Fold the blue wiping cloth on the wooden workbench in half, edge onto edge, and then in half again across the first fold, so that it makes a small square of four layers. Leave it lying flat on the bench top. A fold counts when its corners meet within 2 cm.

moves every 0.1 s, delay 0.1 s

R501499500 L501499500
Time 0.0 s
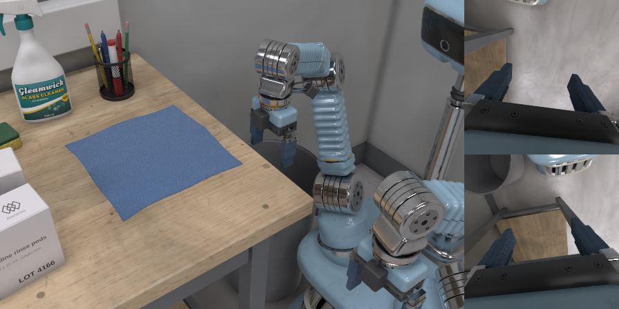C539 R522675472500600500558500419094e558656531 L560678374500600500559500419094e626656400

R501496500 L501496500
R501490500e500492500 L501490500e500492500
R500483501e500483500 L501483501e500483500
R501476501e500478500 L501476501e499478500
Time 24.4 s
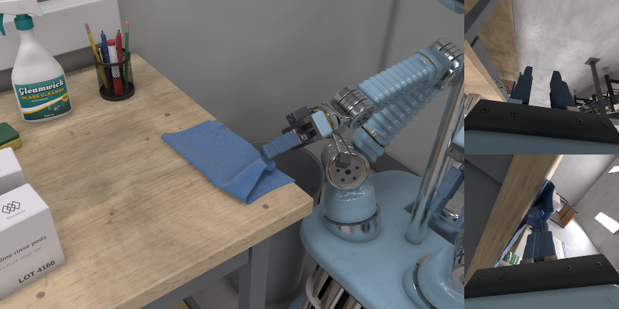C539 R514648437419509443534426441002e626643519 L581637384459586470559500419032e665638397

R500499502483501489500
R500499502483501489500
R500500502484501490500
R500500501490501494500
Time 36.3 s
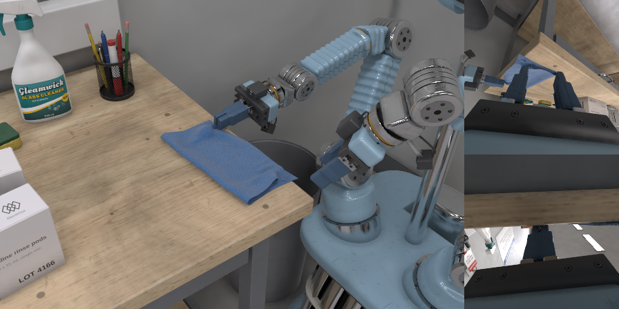C539 R492652469422507437563512423002e602642553 L537638413449582525456500410044e636628406

R501502501495501495500 L479503515501520500500
R500502500 L479504515501520500500
L480505515500519501500
R501502500 L481507516500519501500e465506508
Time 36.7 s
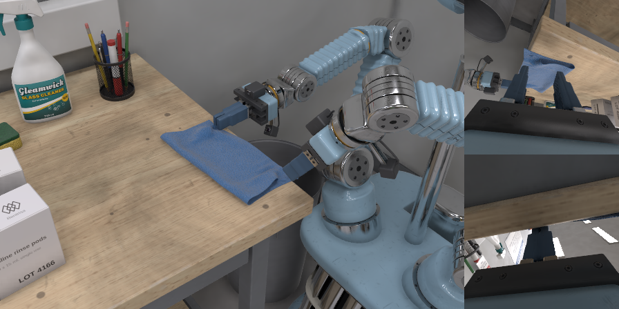C539 R491653469422506438562500422002e601642553 L527640419458582539432501427044e621629409

L481509518500519500500e465507507
L482512518500519500500e466509505
L487515516500515500500
L491517513501510500500
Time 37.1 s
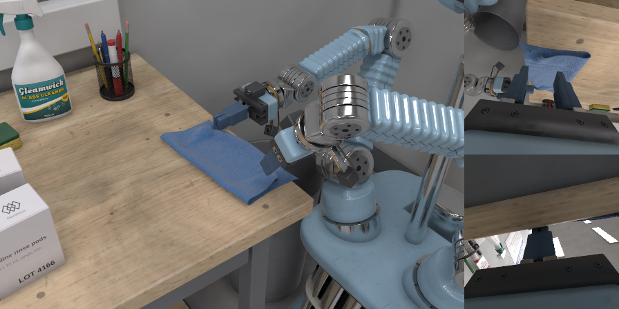C539 R491653469422506438562500422002e602642553 L519644426470582549415500447044e607631412

L496516509501505500500
L498515505500503500500
L500512502
L501509500
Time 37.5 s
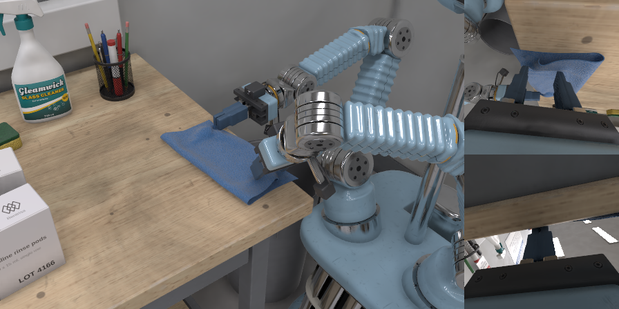C539 R492653469422506438562500422002e601642553 L517651430476582552410501457044e604632412

L501505500
hold
hold
R501502500501502499500 L498500499500501500500
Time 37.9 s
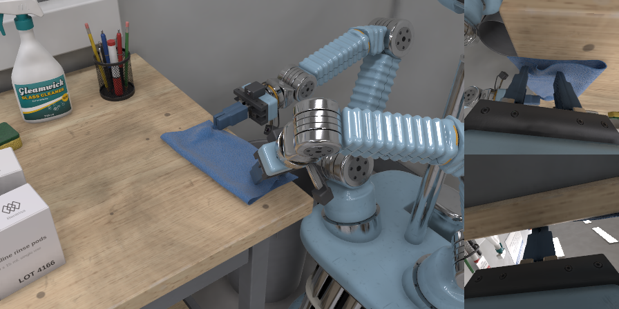C539 R492653469422506438562500422002e601642553 L516654430475582552410500457044e605632412

R501502500501503499500 L495500497500503500500
R500502500501504499500 L493500496500504500500
R500502500501504499500 L493500496500505500500
R500502500501505499500 L493500496500505500500
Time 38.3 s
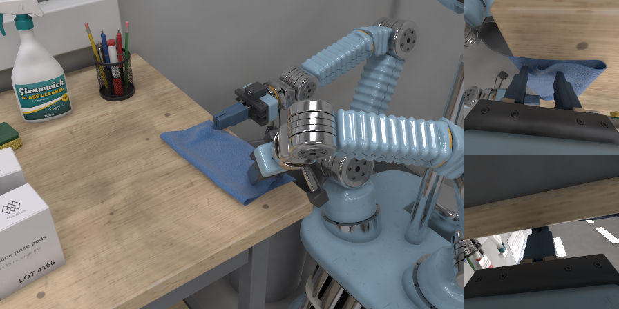C539 R491653469420506441560500420002e604641549 L515654429477582553408500460044e602633411

R500502500501505500510 L494500496500504500504
R500502501501503500507
R500502501501501499508 L499499499500501500508
R499502502 L501499500
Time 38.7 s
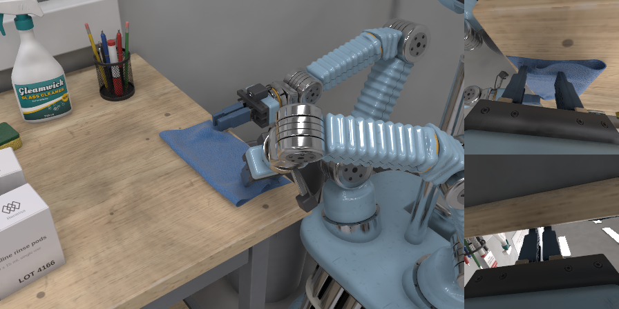C539 R491653469416506445555500416008e608640543 L513654428480581555406500465048e597636411

R498502503501500499512 L502500501499500500504
R497502504 L503499501
R497502505501500499508 L503499501500500500505
R497502505 L504499501
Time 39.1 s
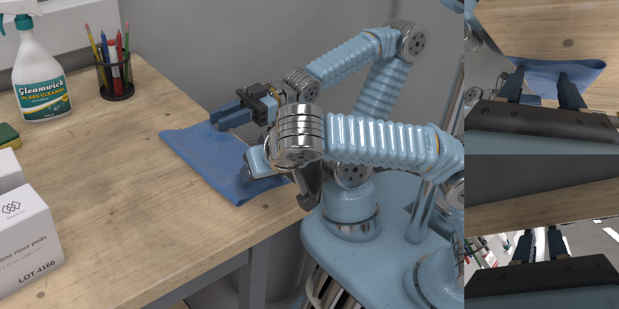C539 R491653470417506445555500416024e607640544 L513654428480582554406500466056e597636411

R497502505 L504499501500500500504
R497502505 L504500501
R498501504501500499503 L503498501
R499495503 L502491501
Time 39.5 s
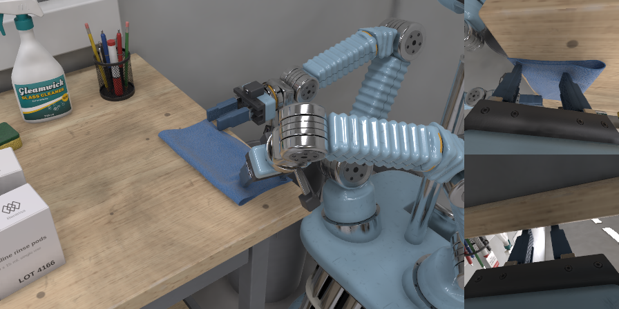C539 R489653472417506445555499417031e606640546 L514654429480582554406500466064e599635411

R500489501501501500504 L502483500
R501481499 L507475495500498500500
R502478494501500500520 L514472488500496500500
R504481485 L522475479500493500500
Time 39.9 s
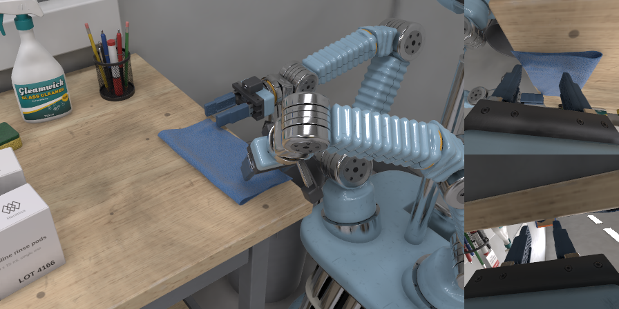C539 R489649472416507446555500416038e606640546 L515648428480582554406500465064e597636411

R506487474500499500526 L528481472500491500500
R508492467500498500500 L533485466500489501500
R508495465500498501518 L535488465500489500500
R508498465500498500500 L537491465500488500500
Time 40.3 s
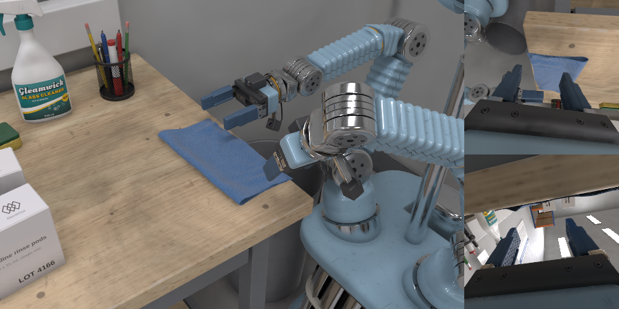C539 R490644463417507444556500417078e606637539 L525640417473582551411500454064e607632407

R507501466500498500504 L539493465500488500500
R507503469 L539494467500488500500
R506504473 L539495468499488499500
R505502483500499501500 L539495469499488499500
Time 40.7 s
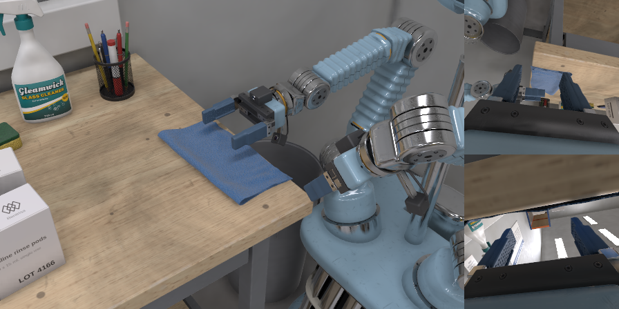C539 R493644449418507443557500418094e607634528 L541638403465581546421500439064e625630403

L540496469499488500500
L539497471500488500500
L535498475500490500500
L522498484500494500500
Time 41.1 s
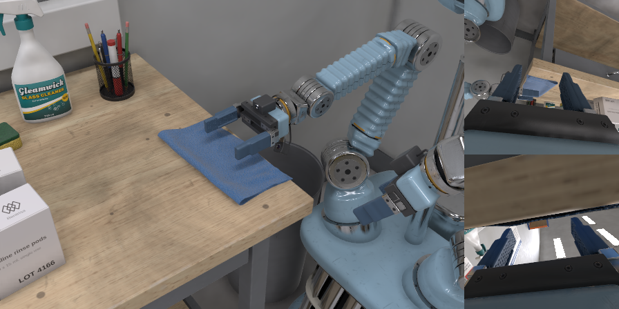C539 R494645445419507442558500419094e607633524 L557637390457581539432500426064e641630401

hold
hold
hold
hold
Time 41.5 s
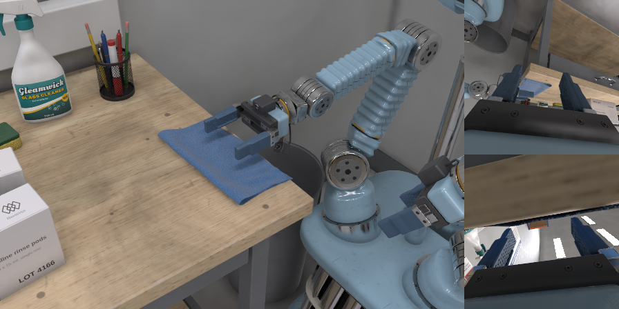C539 R494645445419507442558500419094e607633524 L562637386455581537436500423064e646631400

R500506501500497500500
R499514501500495500500
R499516501500496500500
R500513501
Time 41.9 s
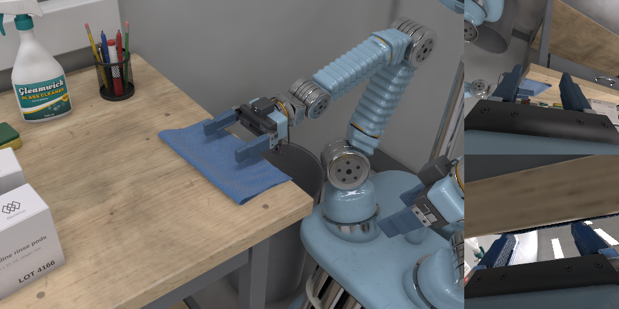C539 R494648445421507439561500421094e604633528 L562637386455581537436500423064e646631400

R501510501
R501508501500500499490
R501504501
R501503501500500500490
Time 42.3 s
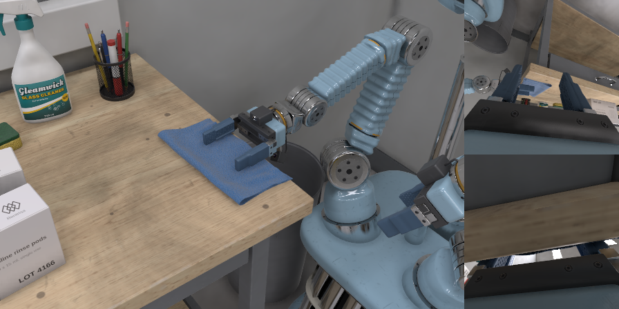C539 R494653445422507438562500422093e603632528 L562636386455581537436500423064e645631400

R500503501500500500490 L501499501
R499503501501500499490
R499503501501500499490
R500503501501500499490
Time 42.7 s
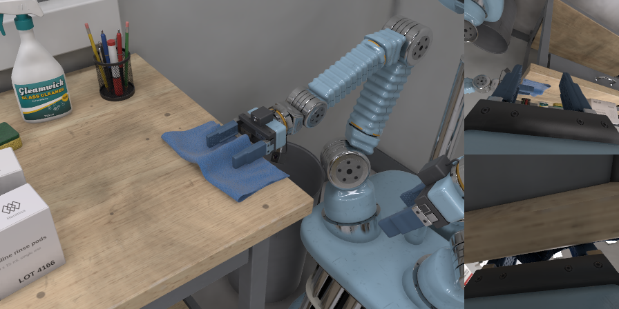C539 R494653445422505438562500422074e602632528 L562637386455581537436500423064e646631400

R500503501501500499490
R499503501501500499490
R500503501501500499490
R500503502501500498490
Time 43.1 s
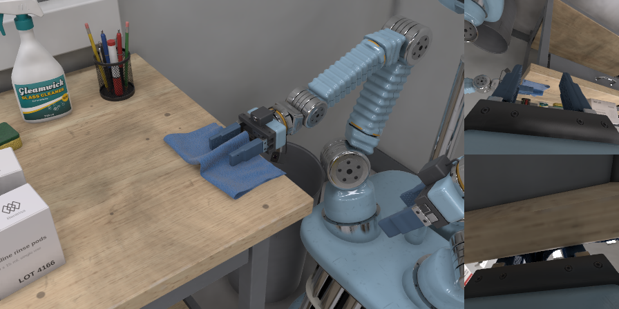C539 R494653445422505438562500422055e602632528 L562637386455581537436500423064e646631400

R500503501501500498490
R499503501501500499490
R500502501501500499490
R500503501501500499490
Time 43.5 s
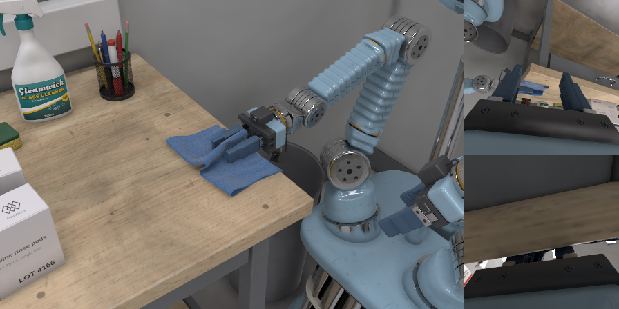C539 R494653445422505438562500422035e602632528 L562637386455581537436500423064e646631400

R500503501501500499490
R499503501501500499490
R499503501501500499491
R499503501501500499492
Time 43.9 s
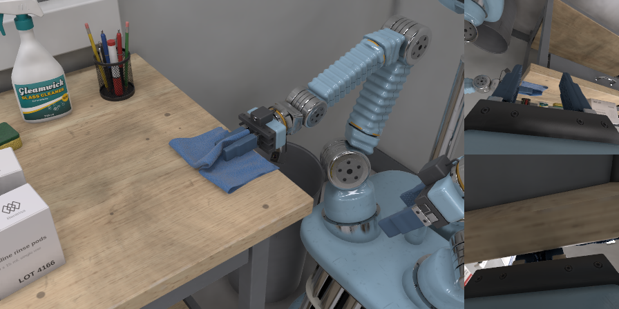C539 R494653445422505437563500422016e602632528 L562637386455581537436500423064e646631400

R499503501501501498495
R499503501501501498495
R500503501501500499495
hold
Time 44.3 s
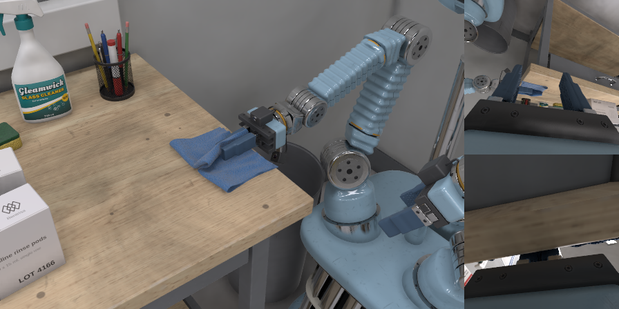C539 R494653445422506438562500422008e602632528 L562637386455581537436500423064e646631400

hold
hold
hold
R499489502
R498475503
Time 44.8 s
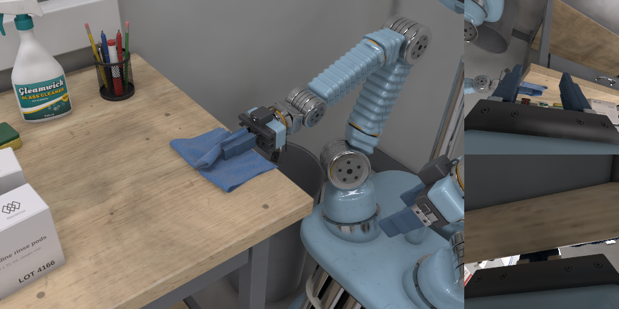C539 R494653445422505437563500422008e602632528 L562637386455581537436500423064e646631400

R497461503
R495455502
R490453503499501501500
R484454503
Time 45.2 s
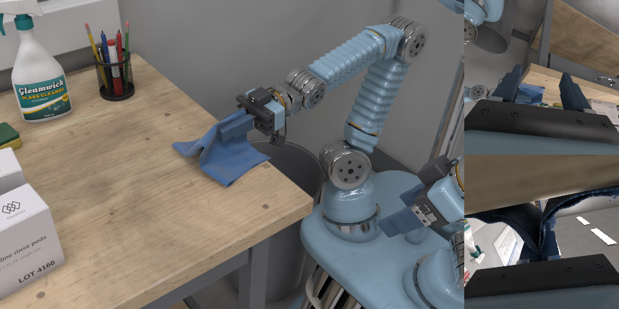C539 R492640445422507438563500422008e601633531 L562637386455581537436500423064e646631400

R475459503500503503500
R466467504502504505500
R460479504503504506500
R458491504504502506500
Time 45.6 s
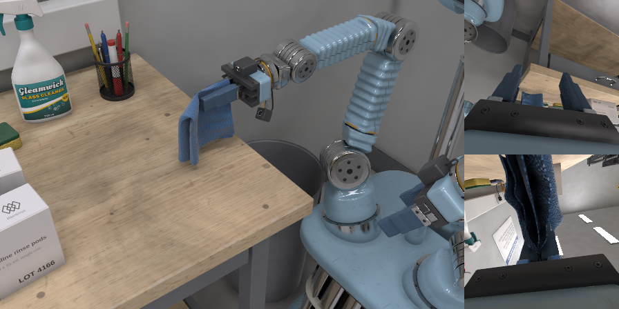C539 R483624446420505440560503420008e593630529 L562637386455581537436500423064e646631400

R464497502507500507500
R472500501510500508500
R487503498513500509500
R500507495516499510500
